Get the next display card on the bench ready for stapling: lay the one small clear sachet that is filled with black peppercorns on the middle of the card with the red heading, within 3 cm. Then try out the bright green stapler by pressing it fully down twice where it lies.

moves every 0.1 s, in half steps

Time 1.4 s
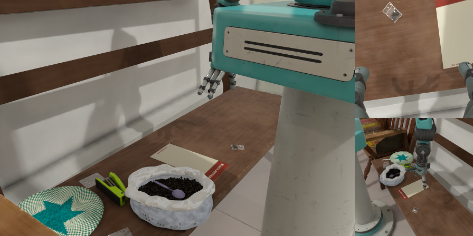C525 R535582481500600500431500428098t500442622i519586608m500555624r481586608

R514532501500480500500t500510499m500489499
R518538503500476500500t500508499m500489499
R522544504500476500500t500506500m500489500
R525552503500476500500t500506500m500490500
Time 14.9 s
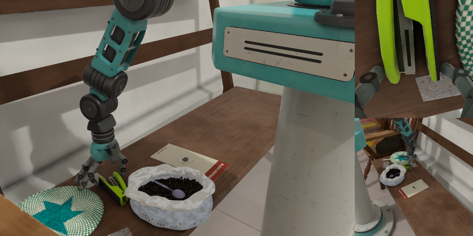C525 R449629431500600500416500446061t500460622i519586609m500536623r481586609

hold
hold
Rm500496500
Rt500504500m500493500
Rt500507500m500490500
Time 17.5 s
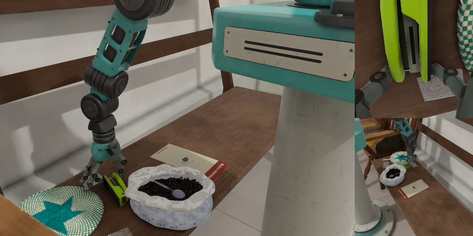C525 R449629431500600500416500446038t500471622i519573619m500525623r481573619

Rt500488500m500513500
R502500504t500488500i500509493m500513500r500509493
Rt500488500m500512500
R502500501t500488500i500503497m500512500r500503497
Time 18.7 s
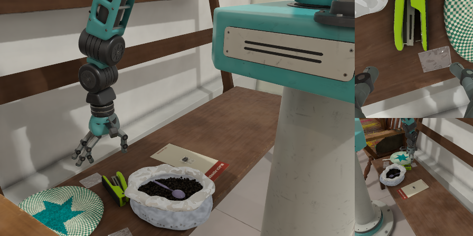C525 R450608432500600500416500446080t500452622i519586609m500547623r481586609

R500446500
R497460500
R500476500
hold
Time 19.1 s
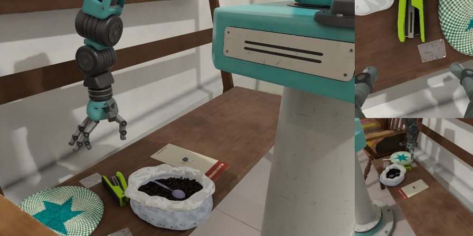C525 R450599432500600500416500446080t500452622i519586608m500547623r481586608

hold
hold
hold
hold
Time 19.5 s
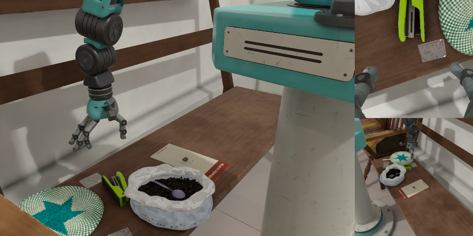C525 R450599432500600500416500446080t500452622i519586608m500547623r481586608

hold
hold
hold
hold
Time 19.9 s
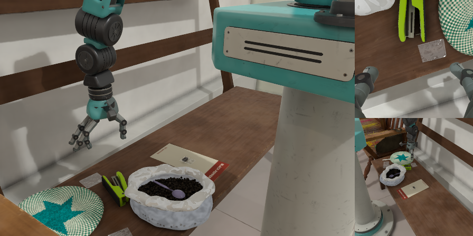C525 R450599432500600500416500446080t500452622i519586608m500547623r481586608

done
